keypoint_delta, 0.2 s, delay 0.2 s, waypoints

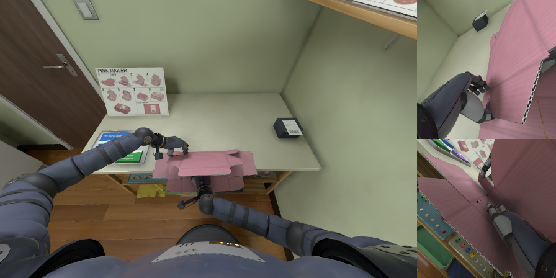R -49 713 285, -3 95 32, -25 -32 91, 30, tips 55 104 74, 27 144 94, 4 154 101, -18 145 98, -40 123 85. L -151 617 378, 3 100 -4, -85 0 -52, 50, tips 15 -14 125, 21 -79 125, 4 -79 125, -12 -80 122, -27 -82 109. Base. Head 0 52. Camera 1450, 0 79 62, 100 0 0

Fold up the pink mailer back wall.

R501503504500498496502504489t501500500i499499502m500494506r500500500l500500500 L491498526522495471514496467t500500499i503502500m500499500r500500500l500500500 B500500500 E496498
